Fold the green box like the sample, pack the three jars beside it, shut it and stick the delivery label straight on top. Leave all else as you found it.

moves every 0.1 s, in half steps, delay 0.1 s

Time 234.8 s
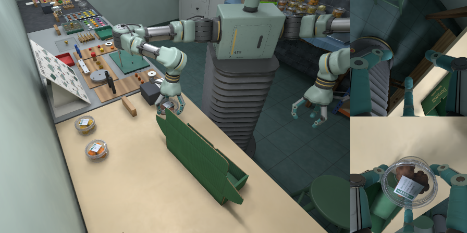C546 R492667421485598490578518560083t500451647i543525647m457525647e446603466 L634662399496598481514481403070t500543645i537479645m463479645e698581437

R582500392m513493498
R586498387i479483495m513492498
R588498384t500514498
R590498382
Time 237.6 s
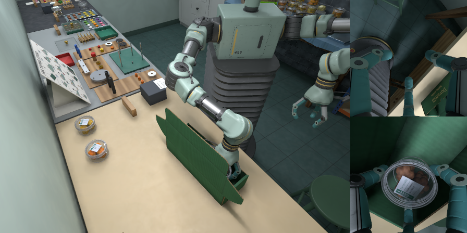C546 R539692356485598488577519561082t500451647i543525647m457524647e502617414 L634662400496598481514481403070t500543645i537479645m463479645e698581438

hold
Ri472479492
hold
Rm519490497
Rt500507500i480483495m510495499
Rt500504500i482485496m507497499
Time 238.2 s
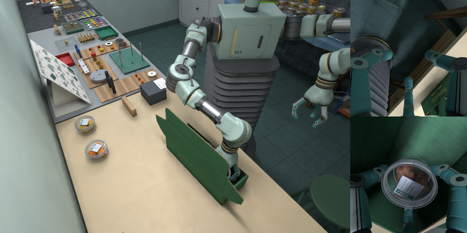C546 R539693356485598488577519561082t500451647i543525647m457524647e502617414 L634662400496598481514481403070t500543645i537479645m463479645e698581438

Rt500503500i484486497m506498500
Rt500502500i485487497m505499500
Rt500501500i487489498m503500500
Rt500501500i488490498m502502500
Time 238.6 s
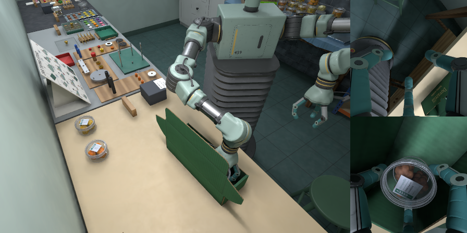C546 R539694356485598489577519561085t500447647i543523647m456524647e502617414 L634662400496598481514481403070t500543645i537479645m463479645e698581437

Rt500501500i490492499m501503500
Rt500501500i491494499m499504500
Rt500501500i494496500m498503501
Rt500501500i496497500m496503500
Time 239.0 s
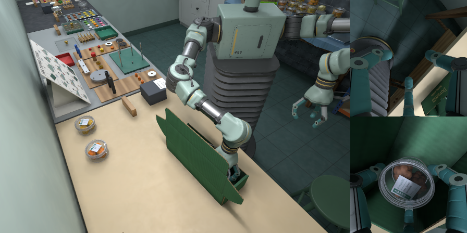C546 R539694356485598489577519561087t500444647i541522647m456527647e502617414 L634662400496598481514481403070t500543645i537479645m463479645e698581437

Rt500499500i499498500m494502500
Ri501499500
Ri503501500m496501500
Ri504502500
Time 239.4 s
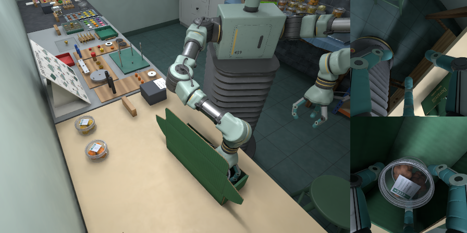C546 R539694356485598488577519561093t500442647i542523647m450529647e502617414 L634662400496598481514481403070t500543645i537479645m463479645e698581438

Rt500499500i505503500
Ri506504500
Ri506504500
Ri504504500
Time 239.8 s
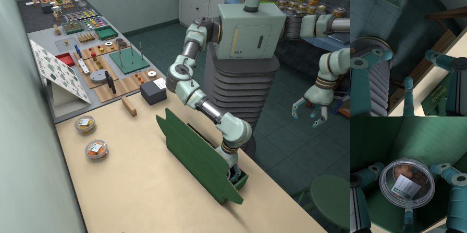C546 R539694356485598488577519561099t500442647i549527647m449530647e502617414 L634662400496598481514481403070t500543645i537479645m463479645e698581438

hold
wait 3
R500478503
R500446503
R500412503
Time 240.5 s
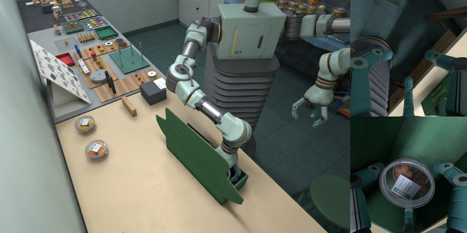C546 R539692356485598488577519561101t500442647i550529647m449530647e502616414 L634662400496598481514481403070t500543645i537479645m463479645e698581438

R499394504
R494392511
R487402520
R469422545
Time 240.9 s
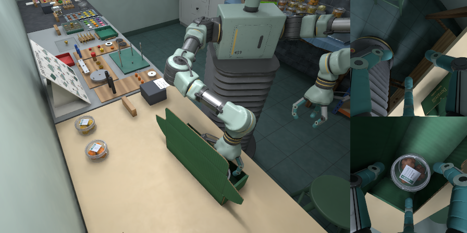C546 R539677356485598488577519561101t500442647i550529647m449530647e499605415 L634662400496598481514481403070t500543645i537479645m463479645e698581438

R447450575
R427474603
R416488617
R414492623
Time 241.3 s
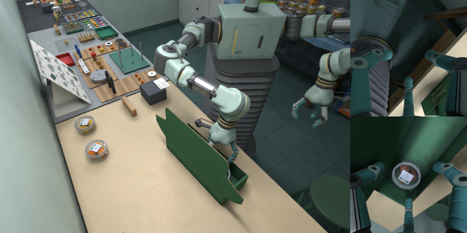C546 R533669365485598488577519561101t500442647i550529647m449530647e489601419 L634662400496598481514481403070t500543645i537479645m463479645e698581438

R414494623
R415494624
R415494624
R415494624
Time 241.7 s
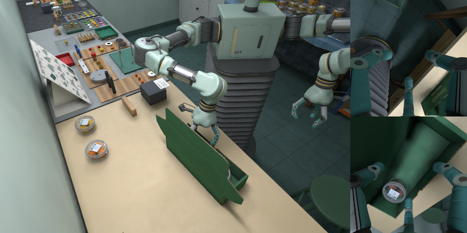C546 R517668387485598488577519561101t500442647i550529647m449530647e466600436 L634662400496598481514481403070t500543645i537479645m463479645e698581438

R414494626
R415492624
R415494622
R417494618503500500500
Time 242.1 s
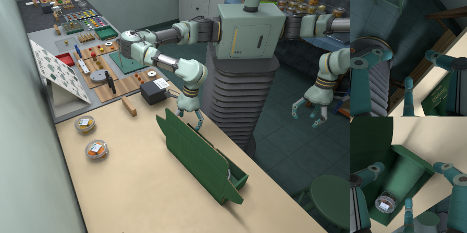C546 R503668407485598488577519561101t500442647i550529647m449530647e452601455 L634662400496598481514481403070t500543645i537479645m463479645e698581437

R417496616
R418496611504500498500
R419496607
R414496590
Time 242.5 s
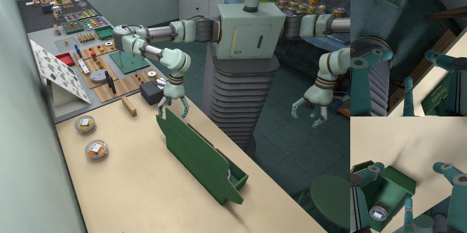C546 R491667422486598488577518561101t500442647i550529647m449530647e444605472 L634662400496598481514481403070t500543645i537479645m463479645e698581437

R409496565
R399496527
R389496488
R380498457499500502500
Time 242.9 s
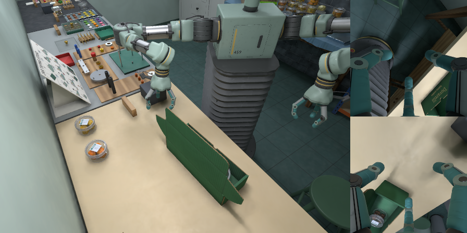C546 R474667434487599489577517561101t500442647i550529647m449530647e439612497 L634662400496598481514481403070t500543645i537479645m463479645e698581437

R377498439
R376500428497500503500
R377502424
R379506421496498505500
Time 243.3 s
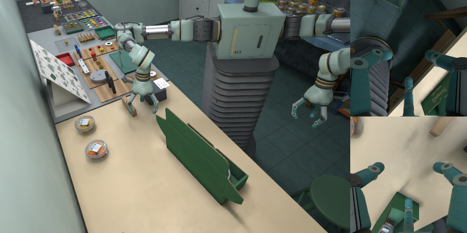C546 R457667426487598489577517561101t500442647i550529647m449530647e439612498 L634662400496598481514481403070t500543645i537479645m463479645e698581437

R382508417
R384512414496496505500
R385514410496494505500e512478418 Le498500499
R386518408496494505500
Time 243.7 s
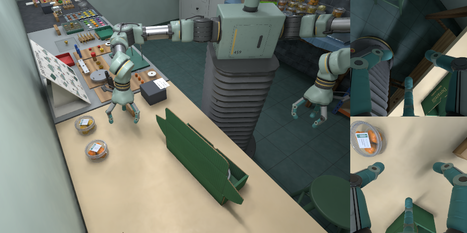C546 R438669412485598488576519562101t500442647i550529647m449530647e440610490 L634662400496598481514481403070t500543645i537479645m463479645e698581437

R386516408496494505500
R392514413496496505500
R402514421496496505500
R412512427496496505500
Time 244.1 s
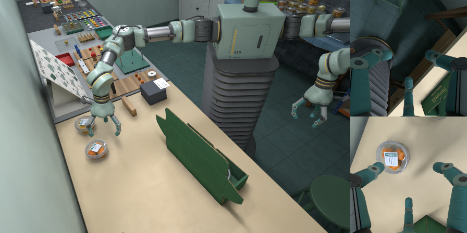C546 R419672398485598487574520564101t500442647i550529647m449530647e443607475 L634662400496598481514481403070t500543645i537479645m463479645e698581437

R436508446
R465504467
hold
hold
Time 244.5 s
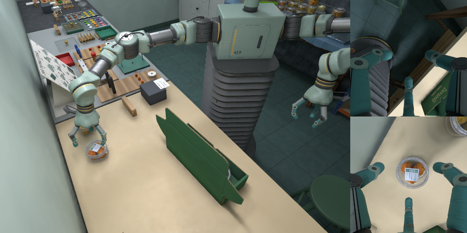C546 R407675388484598486573522565101t500442647i550529647m449530647e449608460 L634662399496598481514481403070t500543645i537479645m463479645e698581438

hold
hold
R520522498503496497500t500496500i504502500m497501500
R533548494504494495500
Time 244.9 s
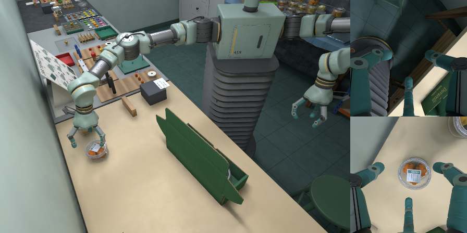C546 R407675387483597485573522565101t500441647i551529647m449530647e449608459 L634662400496598481514481403070t500543645i537479645m463479645e698581438

R535568495504494495500
R522574498
R512576502
R506572502
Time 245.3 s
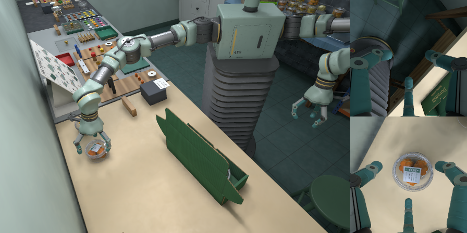C546 R411684386486598487571519567108t500438647i554531647m447531647e450612457 L634662400496598481514481403070t500543645i537479645m463479645e698581438

R503552503500500500500
hold
hold
hold
